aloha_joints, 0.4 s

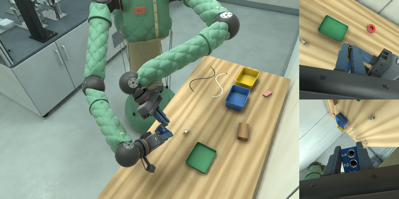R joints 60 17 -35 55 -72 106 34, 941 -99 176, -43 81 -40, -22 -52 -82, 30. L joints 93 6 -96 78 -126 105 -54, 920 -99 248, 49 50 -71, 81 -57 15, 7. Torso joints 692. Camera 1456 -234 967, -68 10 -73, 22 97 -7
[1.630, 0.100, -1.684, 1.358, -2.202, 1.826, -0.935, 0.07, 1.045, 0.299, -0.608, 0.952, -1.263, 1.842, 0.588, 0.27, 0.692]

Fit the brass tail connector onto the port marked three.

[1.623, 0.094, -1.688, 1.353, -2.205, 1.822, -0.930, 0.00, 1.045, 0.299, -0.608, 0.951, -1.263, 1.842, 0.588, 0.01, 0.692]
